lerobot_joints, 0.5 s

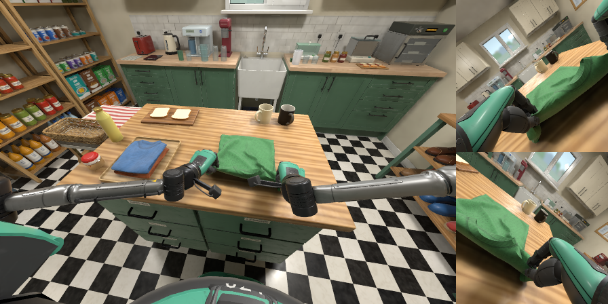R joints 96 43 -125 130 -161 79 -64, 428 -118 966, 25 -3 -97, 96 -13 25, 0, tips 15 39 124, 22 50 126, 7 48 126, -13 47 121, -28 49 109. L joints 49 62 -82 128 -10 -52 84, 457 120 968, 44 -12 -89, -86 21 -45, 0, tips 15 -37 126, 22 -52 126, 3 -51 126, -13 -47 122, -28 -49 109. Torso joints 358. Base. Head 9 43. Camera 95 12 1419, 70 11 -70, 15 -99 0
{"right_j1.pos": 96.3, "right_j2.pos": 43.1, "right_j3.pos": -125.2, "right_j4.pos": 129.6, "right_j5.pos": -161.3, "right_j6.pos": 79.3, "right_j7.pos": -64.2, "right_grip.pos": 0, "right_thumb_x.pos": 15.5, "right_thumb_y.pos": 39.1, "right_thumb_z.pos": 124.4, "right_index_x.pos": 21.6, "right_index_y.pos": 50.3, "right_index_z.pos": 125.6, "right_middle_x.pos": 7.2, "right_middle_y.pos": 48.3, "right_middle_z.pos": 126.1, "right_ring_x.pos": -12.8, "right_ring_y.pos": 46.7, "right_ring_z.pos": 121.4, "right_little_x.pos": -28.0, "right_little_y.pos": 48.8, "right_little_z.pos": 108.7, "left_j1.pos": 48.7, "left_j2.pos": 61.9, "left_j3.pos": -81.7, "left_j4.pos": 127.6, "left_j5.pos": -10.0, "left_j6.pos": -52.3, "left_j7.pos": 84.4, "left_grip.pos": 0, "left_thumb_x.pos": 15.3, "left_thumb_y.pos": -37.3, "left_thumb_z.pos": 125.9, "left_index_x.pos": 22.0, "left_index_y.pos": -51.8, "left_index_z.pos": 126.1, "left_middle_x.pos": 2.8, "left_middle_y.pos": -51.4, "left_middle_z.pos": 125.8, "left_ring_x.pos": -13.0, "left_ring_y.pos": -47.2, "left_ring_z.pos": 121.9, "left_little_x.pos": -27.9, "left_little_y.pos": -49.4, "left_little_z.pos": 109.1, "t1.pos": 358.3, "forward.pos": 0.0, "left.pos": 0.0, "turn_left.pos": 0.0, "pan.pos": 8.6, "tilt.pos": 43.0}

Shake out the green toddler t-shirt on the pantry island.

{"right_j1.pos": 92.8, "right_j2.pos": 40.9, "right_j3.pos": -127.9, "right_j4.pos": 131.5, "right_j5.pos": -163.6, "right_j6.pos": 84.3, "right_j7.pos": -58.5, "right_grip.pos": 0, "right_thumb_x.pos": 19.2, "right_thumb_y.pos": 73.7, "right_thumb_z.pos": 106.3, "right_index_x.pos": 18.8, "right_index_y.pos": 30.2, "right_index_z.pos": 115.6, "right_middle_x.pos": 4.8, "right_middle_y.pos": 37.3, "right_middle_z.pos": 119.4, "right_ring_x.pos": -12.7, "right_ring_y.pos": 47.4, "right_ring_z.pos": 121.2, "right_little_x.pos": -27.9, "right_little_y.pos": 49.2, "right_little_z.pos": 108.7, "left_j1.pos": 43.8, "left_j2.pos": 62.9, "left_j3.pos": -83.1, "left_j4.pos": 129.3, "left_j5.pos": -16.6, "left_j6.pos": -53.4, "left_j7.pos": 87.9, "left_grip.pos": 0, "left_thumb_x.pos": 19.9, "left_thumb_y.pos": -76.8, "left_thumb_z.pos": 106.2, "left_index_x.pos": 18.5, "left_index_y.pos": -29.5, "left_index_z.pos": 116.0, "left_middle_x.pos": 4.6, "left_middle_y.pos": -41.1, "left_middle_z.pos": 120.4, "left_ring_x.pos": -12.8, "left_ring_y.pos": -47.7, "left_ring_z.pos": 121.8, "left_little_x.pos": -27.8, "left_little_y.pos": -50.1, "left_little_z.pos": 109.1, "t1.pos": 356.7, "forward.pos": 0.0, "left.pos": 0.0, "turn_left.pos": 0.0, "pan.pos": 8.6, "tilt.pos": 42.9}
